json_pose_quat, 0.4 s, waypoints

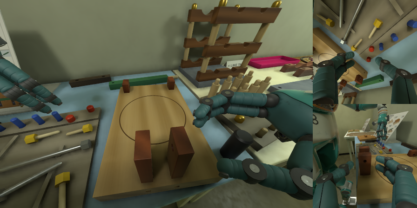R 270 -76 124, -9 97 -22, 99 10 3, 51, tips 0 -35 145, 12 33 146, -12 33 146. L 377 247 103, 10 -32 -94, 58 79 -21, 49, tips 0 34 146, 12 -32 146, -12 -32 147. Base. Head 0 40. Camera 193 0 245, 77 0 -64, 0 -100 0
{"right": {"position": [0.270, -0.076, 0.124], "rotation": [0.456, -0.517, -0.585, -0.428], "gripper": 0.051, "thumb": [0.000, -0.035, 0.145], "index": [0.012, 0.033, 0.146], "middle": [-0.012, 0.033, 0.146]}, "left": {"position": [0.377, 0.247, 0.103], "rotation": [0.100, 0.294, 0.940, -0.142], "gripper": 0.049, "thumb": [0.000, 0.034, 0.146], "index": [0.012, -0.032, 0.146], "middle": [-0.012, -0.032, 0.147]}, "base": [0.000, 0.000, 0.000], "head": [0.001, 0.697]}

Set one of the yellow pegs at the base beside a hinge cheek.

{"right": {"gripper": 0.052, "index": [0.012, 0.034, 0.146], "middle": [-0.012, 0.034, 0.146]}, "left": {"position": [0.342, 0.285, 0.092], "rotation": [0.047, 0.571, 0.819, -0.001], "index": [0.012, -0.033, 0.146], "middle": [-0.012, -0.033, 0.147]}, "head": [0.002, 0.697]}
